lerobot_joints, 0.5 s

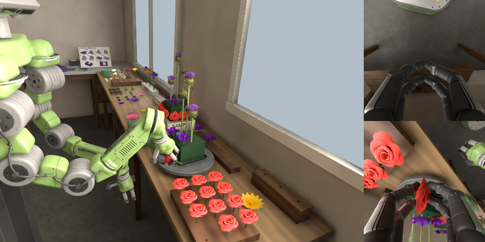R joints -2 1 52 81 83 -146 -74, 561 -86 999, 30 40 -87, -84 53 -5, 11, tips 18 -15 146, 18 12 146, -18 13 146, -18 -12 146. L joints -31 -33 62 55 18 -94 -22, 403 56 692, 17 9 -98, -15 99 7, 0, tips 18 7 146, 18 -6 146, -18 -7 146, -18 6 146. Torso joints 689. Base. Camera 392 -894 1530, 24 88 -40, 97 -25 4
{"right_j1.pos": -1.8, "right_j2.pos": 1.1, "right_j3.pos": 51.7, "right_j4.pos": 80.8, "right_j5.pos": 83.3, "right_j6.pos": -146.1, "right_j7.pos": -74.2, "right_grip.pos": 9, "right_thumb_x.pos": 18.5, "right_thumb_y.pos": -14.8, "right_thumb_z.pos": 145.6, "right_index_x.pos": 18.4, "right_index_y.pos": 12.3, "right_index_z.pos": 145.9, "right_middle_x.pos": -18.4, "right_middle_y.pos": 12.7, "right_middle_z.pos": 146.0, "right_ring_x.pos": -18.4, "right_ring_y.pos": -11.7, "right_ring_z.pos": 145.6, "left_j1.pos": -30.5, "left_j2.pos": -32.9, "left_j3.pos": 62.1, "left_j4.pos": 55.1, "left_j5.pos": 18.3, "left_j6.pos": -93.9, "left_j7.pos": -21.8, "left_grip.pos": 0, "left_thumb_x.pos": 18.2, "left_thumb_y.pos": 6.8, "left_thumb_z.pos": 146.1, "left_index_x.pos": 18.4, "left_index_y.pos": -6.2, "left_index_z.pos": 146.4, "left_middle_x.pos": -18.4, "left_middle_y.pos": -6.6, "left_middle_z.pos": 145.7, "left_ring_x.pos": -18.4, "left_ring_y.pos": 6.4, "left_ring_z.pos": 146.0, "t1.pos": 689.3, "forward.pos": 0.0, "left.pos": 0.0, "turn_left.pos": 0.0}

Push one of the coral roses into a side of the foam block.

{"right_j1.pos": -24.1, "right_j2.pos": 7.6, "right_j3.pos": 38.6, "right_j4.pos": 86.9, "right_j5.pos": 62.2, "right_j6.pos": -147.8, "right_j7.pos": -98.8, "right_grip.pos": 0, "right_thumb_x.pos": 18.6, "right_thumb_y.pos": -9.3, "right_thumb_z.pos": 144.0, "right_index_x.pos": 18.4, "right_index_y.pos": 3.7, "right_index_z.pos": 142.4, "right_middle_x.pos": -18.4, "right_middle_y.pos": 4.1, "right_middle_z.pos": 142.4, "right_ring_x.pos": -18.4, "right_ring_y.pos": -4.3, "right_ring_z.pos": 142.2, "left_j1.pos": -30.5, "left_j2.pos": -32.8, "left_j3.pos": 62.1, "left_j4.pos": 55.1, "left_j5.pos": 18.4, "left_j6.pos": -93.8, "left_j7.pos": -21.8, "left_grip.pos": 0, "left_thumb_x.pos": 18.2, "left_thumb_y.pos": 4.6, "left_thumb_z.pos": 144.8, "left_index_x.pos": 18.4, "left_index_y.pos": -3.0, "left_index_z.pos": 144.9, "left_middle_x.pos": -18.4, "left_middle_y.pos": -2.9, "left_middle_z.pos": 144.1, "left_ring_x.pos": -18.4, "left_ring_y.pos": 2.8, "left_ring_z.pos": 144.3, "t1.pos": 689.4, "forward.pos": 0.1, "left.pos": 0.1, "turn_left.pos": 0.0}
